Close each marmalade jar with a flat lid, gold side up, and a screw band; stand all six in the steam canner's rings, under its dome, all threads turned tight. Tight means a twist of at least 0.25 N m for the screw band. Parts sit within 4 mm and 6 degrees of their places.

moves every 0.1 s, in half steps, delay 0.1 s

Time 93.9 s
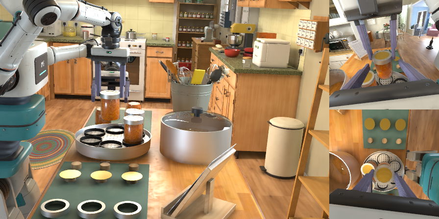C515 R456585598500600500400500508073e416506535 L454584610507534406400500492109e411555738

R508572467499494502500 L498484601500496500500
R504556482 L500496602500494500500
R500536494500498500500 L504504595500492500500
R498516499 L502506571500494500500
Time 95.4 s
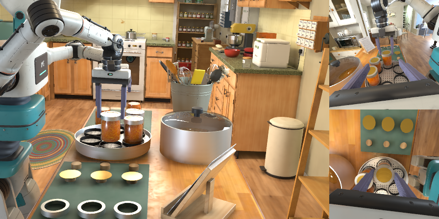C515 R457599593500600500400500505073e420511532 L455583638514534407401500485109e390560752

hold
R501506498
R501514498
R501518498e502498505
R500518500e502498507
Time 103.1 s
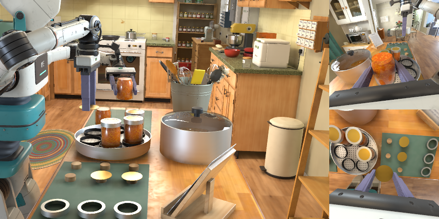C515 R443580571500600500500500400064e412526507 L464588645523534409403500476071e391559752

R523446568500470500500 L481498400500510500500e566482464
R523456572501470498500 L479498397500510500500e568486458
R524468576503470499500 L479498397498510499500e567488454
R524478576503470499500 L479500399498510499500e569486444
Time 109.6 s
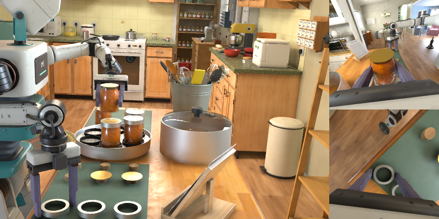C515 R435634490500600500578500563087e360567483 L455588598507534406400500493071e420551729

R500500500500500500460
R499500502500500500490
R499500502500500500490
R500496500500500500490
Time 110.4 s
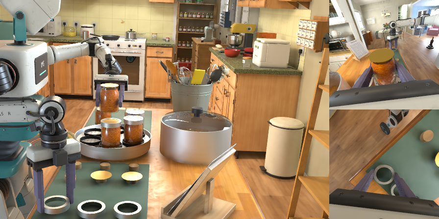C515 R435631490500600500575500566073e360567483 L455588598507534406400500493071e420551729

R511448563500466500500
R515468588499464502500
R518480600501464503500
R518482604502466501500
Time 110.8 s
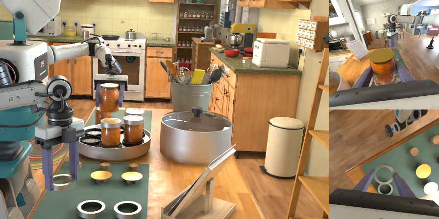C515 R437619506500600499553501585073e369564483 L455588598507534406400500493071e420551729

R518478604503466499500
R517472602502464501500
R518464600502462501500
R517458595502462501500e576464519
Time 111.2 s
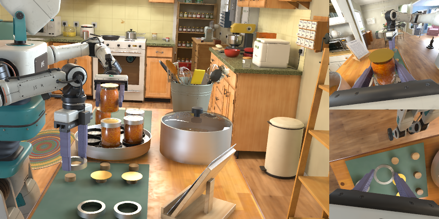C515 R441614529500600499528501596073e385559484 L455588598507534406400500493071e420551729

R517450591502464501500e578454526
R516442586501464498500
R513436583502464501500
R512428579502464501500
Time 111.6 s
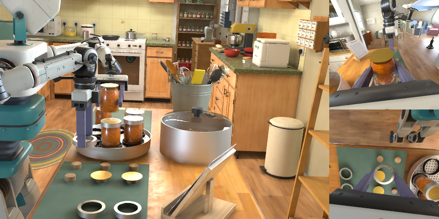C515 R444602549500600499499501600073e402549492 L455588598507534406400500493071e420551729

R512422572502464501500
R511420570500464500500e553446549
R512418568500464500500e547444553
R512418568500466500500e545448558
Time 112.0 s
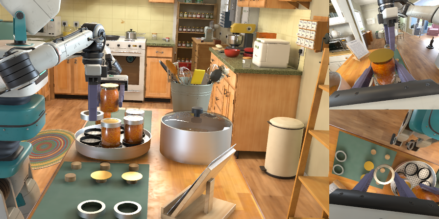C515 R447585565500600499472501596073e415537503 L455588598507534406400500493071e420551729

R513424570502466501500e543454564
R513434577503464499500e535446570
R514450586501462498500e529444574
R516468593501464498500e533458580
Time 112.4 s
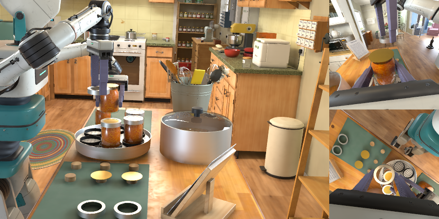C515 R450569581500600500446500584073e423525519 L455588598507534406400500493071e420551729

R517486595500466500500e537478581
R517500591500468500500e536490579
R513504570503476499500e524496557
R507504545503486499500
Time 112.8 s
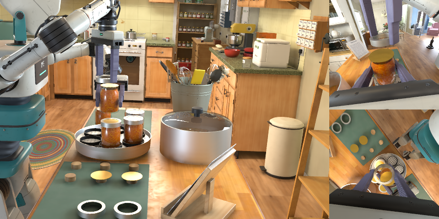C515 R453566602499600499427500568073e430521536 L455588598507534406400500493071e420551729

R504502518
hold
hold
R498500499
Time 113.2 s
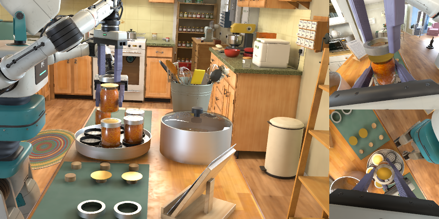C515 R454567606500600500424500565073e431522538 L455588598507534406400500493071e420551729

R498500499500498500500
R499506502500494500500
R501512503500490500500
R501520503500482500500
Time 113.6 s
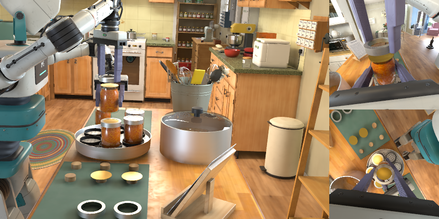C515 R454567606500600500422500563073e431523538 L455588598507534406400500493071e420551729

R499526502500478500500
R500524500500486500500
R500518500500498500500
R500510500500524500500e495494496
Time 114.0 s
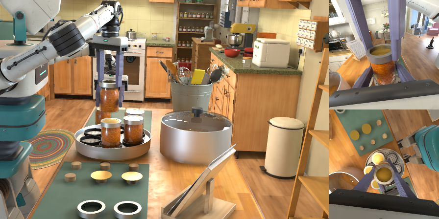C515 R454572606500600500415500553073e433525537 L455588598507534406400500493071e420551729

R499504502500554500500e491486497
R499502502500582500500
R499502502500600500500e487478500
R500502500500606500500
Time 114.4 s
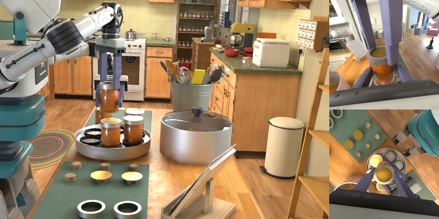C515 R454573606500600500449500586073e431522537 L455588598507534406400500493071e420552729

R497502501500606500500e483476500
R497504501500608500500
R499502502500608500500e482474502
R499502502500606500500
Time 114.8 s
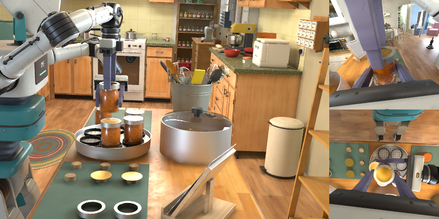C515 R454573606500600500529500596073e427516537 L455588598507534406400500493071e420552729

R499502502500606500500e479472505
R499504502500608500500
R499502502500608500500e478472507
R499502502500606500500
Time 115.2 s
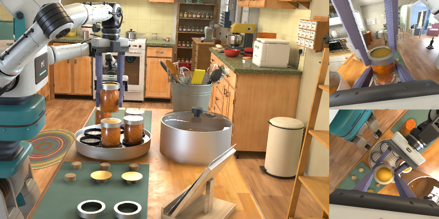C515 R454573606500600500590500544073e422510538 L455588598507534406400500493071e420552729

R499502502500606500500e474472512
R499502502500608500500
R499502502500608500500
R499502502500608500500
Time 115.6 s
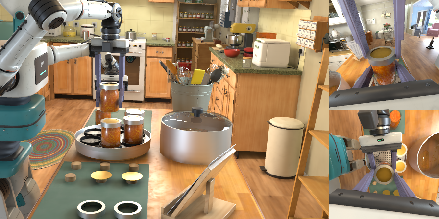C515 R454573606500600500593500463073e417505541 L455588598507534406400500493071e420552729

R499502502500608500500e494492504
R499502502500606500500e502500501
R499502502500606500500e503502499
R499502502500606500500e505504498
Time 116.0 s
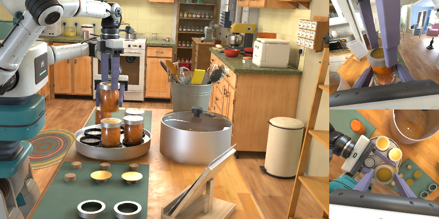C515 R454574606500600500546500411073e416503541 L455588598507534406400500493071e420552729

R499502502500606500500e505506498
R499502502500608500500e503504499
R500502500500608500500e500502500
R500502500500608500500e500500500
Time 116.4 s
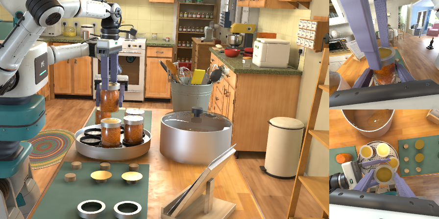C515 R454574606500600500456500410073e416504541 L455588598507534406400500493071e420552729

R500502500500608500500e500498500
R500502500500606500500e500498500
R500502500500604500500
R499500502500590500500
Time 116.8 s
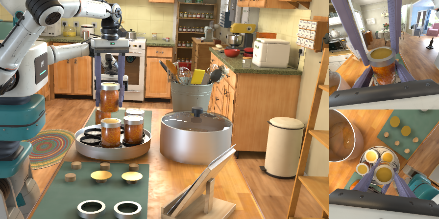C515 R454574606500600500404500471073e416503542 L455588598507534406400500493071e420552729

R499500502500568500514
R499500502500538500500
R500500500
hold
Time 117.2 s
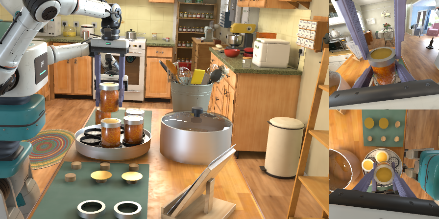C515 R454574606500600500401500513080e414501543 L455588598507534406400500493071e420552729

R500500500500494500500
R500500500500474500500
R500500500500450500500e510510491
R500500500500424500500
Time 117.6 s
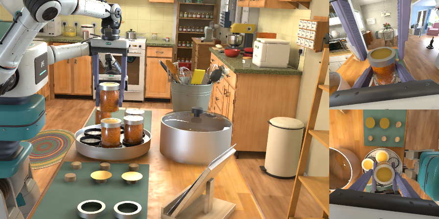C515 R454574606500600500400500499087e415502542 L455588598507534406400500493071e420551729

R498500499500408500500
R498500499500402500500e522526485
R500500500500402500500
R500500500500402500500e520524490
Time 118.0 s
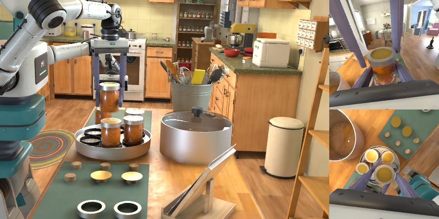C515 R454574606500600500424500435087e420508539 L455588598507534406400500493071e420551729

R500500500500400500500
R498500499500400500500
R500500500500402500500e518522496
R500500500498402499500
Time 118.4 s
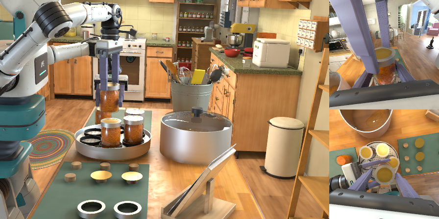C515 R454574606500600501490501400087e425513537 L455588598507534406400500493071e420551729

R500498500498404499500
R500500500500418500500e513520498
R500500500500436500500
R498500499500464500500
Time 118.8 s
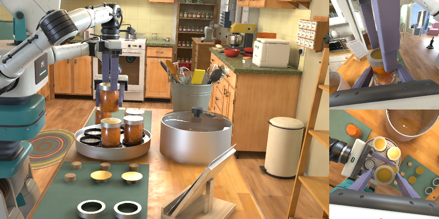C515 R454574606500600500549500413087e427517536 L455588598507534406400500493071e420551729

hold
hold
R499500502500500500460
R499500502500500500460
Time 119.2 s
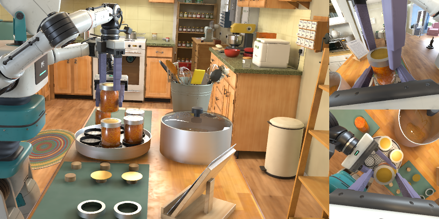C515 R454574606500600500563500422087e428518536 L455588598507534406400500493071e420551729

R500500500500502500460
hold
R500498500500500500460
R497498501500500500490
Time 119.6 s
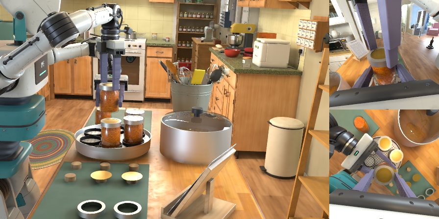C515 R454574606500600500562500422073e428518536 L455588598507535406400500493071e420551729

R497500501500504500490
R499500502500528500490
R500500500500558500500e489482502
R500500500500582500500
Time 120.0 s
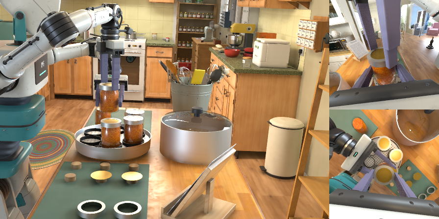C515 R454574606500600500549500413073e427517537 L455588598507534406400500493071e420552729

R497500501500594500500
R497500501500598500500e481474506
R499500502502598501500
R497500501502598501500e478474507
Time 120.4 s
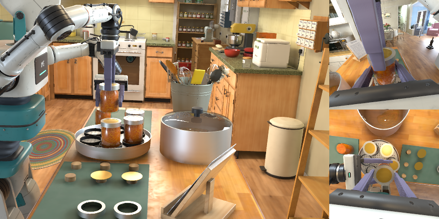C515 R454574606500600500480500402073e423511538 L455588598507534406400500493071e420552729

R497500501500600500500
R499498502500600500500
R499498502500598500500e476472513
R499500502502600501500
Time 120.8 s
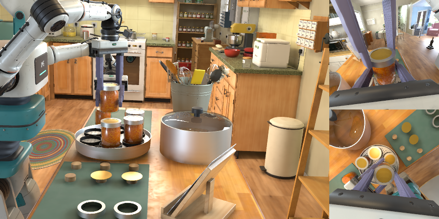C515 R454574606500600500418500443073e418506540 L455588598507534406400500493071e420552729

R499500502500596500500
R499498502500578500500e478478515
R499500502500556500500
R500500500501534498500
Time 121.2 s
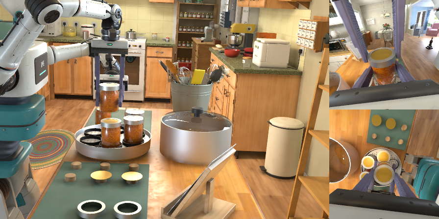C515 R454575606499600500400499498072e415502543 L454588598505534406400500494071e420552729

L502498501500494500500
hold
hold
L502500501500494500537
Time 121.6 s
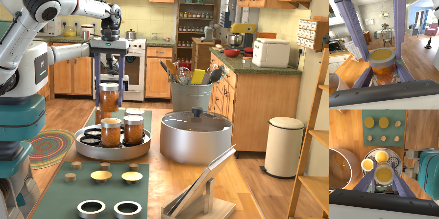C515 R454575606500600500401500510072e414501543 L454588597505534406400500495071e420553728

hold
hold
L502500501
hold
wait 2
